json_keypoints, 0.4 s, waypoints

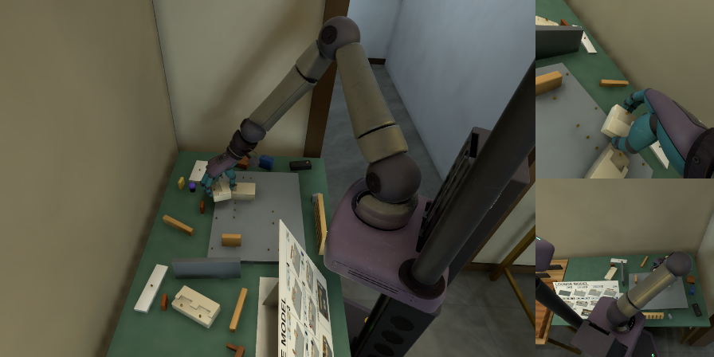R 546 -16 96, 0 0 -100, 70 72 1, 52, tips 15 12 124, 24 80 125, 6 80 125, -10 43 56, -22 42 51. Base. Camera 74 635 889, 31 -66 -68, -89 -46 4
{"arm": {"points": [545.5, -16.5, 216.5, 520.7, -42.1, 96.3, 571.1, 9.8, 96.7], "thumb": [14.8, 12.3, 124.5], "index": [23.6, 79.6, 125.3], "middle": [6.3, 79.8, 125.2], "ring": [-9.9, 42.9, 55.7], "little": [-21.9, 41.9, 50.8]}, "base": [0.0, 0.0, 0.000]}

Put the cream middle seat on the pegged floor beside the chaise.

{"arm": {"points": [504.0, -33.9, 208.3, 479.3, -47.7, 88.2, 529.5, -19.4, 88.4], "thumb": [16.1, 36.4, 120.5], "index": [22.7, 67.7, 124.3], "middle": [6.0, 67.8, 122.2], "ring": [-10.1, 43.2, 55.6], "little": [-21.6, 41.9, 50.8]}}
